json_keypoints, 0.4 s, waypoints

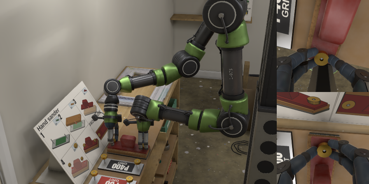R 521 129 922, -1 -1 -100, 18 -98 1, 17, tips 0 -17 144, 12 18 146, -12 17 146. L 379 125 923, 0 1 -100, 18 -98 -1, 16, tips 0 16 144, 12 -17 146, -12 -16 146. Base. Camera 36 1272 1781, 27 -85 -45, -96 -28 -3
{"right": {"points": [521.8, 130.3, 1041.9, 517.7, 147.3, 921.7, 524.5, 110.8, 922.1], "thumb": [0.0, -16.9, 144.4], "index": [11.5, 17.5, 146.4], "middle": [-11.5, 17.2, 145.8]}, "left": {"points": [378.1, 124.0, 1042.5, 381.8, 107.5, 922.4, 375.4, 142.6, 922.7], "thumb": [0.0, 16.5, 144.2], "index": [11.5, -16.8, 145.7], "middle": [-11.5, -15.9, 146.0]}, "base": [0.0, 0.0, 0.000]}

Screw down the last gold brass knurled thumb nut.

{"right": {"points": [523.3, 130.5, 1043.2, 528.8, 139.9, 923.1, 517.2, 120.6, 923.2], "thumb": [0.0, -8.2, 141.5], "index": [11.5, 8.8, 143.5], "middle": [-11.5, 11.1, 143.9]}, "left": {"points": [377.1, 124.7, 1043.8, 372.2, 115.3, 923.9, 383.1, 133.1, 923.8], "thumb": [0.0, 8.6, 141.4], "index": [11.5, -11.0, 144.1], "middle": [-11.5, -9.0, 144.0]}}
